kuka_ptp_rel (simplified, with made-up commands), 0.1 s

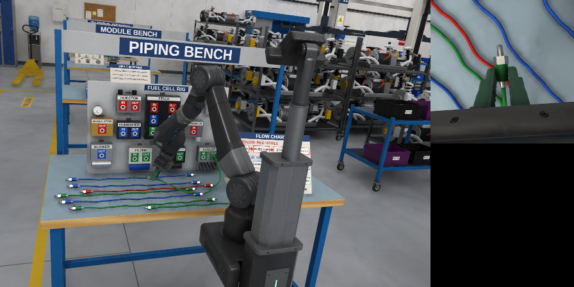R joints -28 41 92 22 27 -43, 545 237 62, 23 32 -92, 80 -59 0, 15. Torso joints 489. Base. Camera -1044 588 753, 89 -35 -30, -34 -94 11

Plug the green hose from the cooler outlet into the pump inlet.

PTP_REL {A1 0.56, A2 -0.08, A3 -0.08, A4 -2.60, A5 -0.70, A6 5.37}
GRIP(0.4)
